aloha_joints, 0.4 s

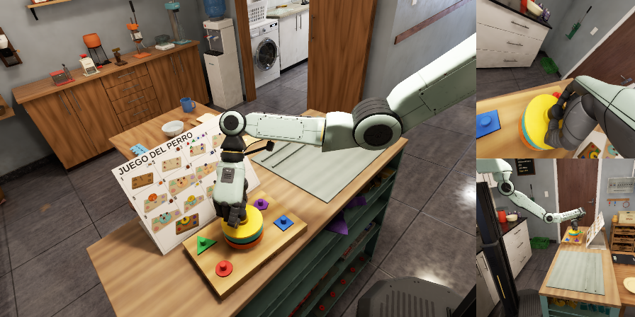R joints -11 41 54 37 -93 -84, 672 243 1010, 0 0 -100, -15 99 0, 16, tips 22 32 129, 23 81 131, 8 52 89, -13 49 79. Torso joints 809. Base. Camera 388 665 1590, 42 -69 -59, -89 -43 -13
[-0.196, 0.723, 0.949, 0.643, -1.623, -1.473, 0.14, 0.022, 0.032, 0.129, 0.023, 0.081, 0.131, 0.008, 0.052, 0.089, -0.013, 0.049, 0.079, 0.809, 0.000, 0.000, 0.000]

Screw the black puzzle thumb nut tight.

[-0.195, 0.721, 0.954, 0.643, -1.626, -1.469, 0.00, 0.022, 0.035, 0.127, 0.024, 0.074, 0.128, 0.008, 0.052, 0.085, -0.013, 0.049, 0.075, 0.809, 0.000, 0.000, 0.000]
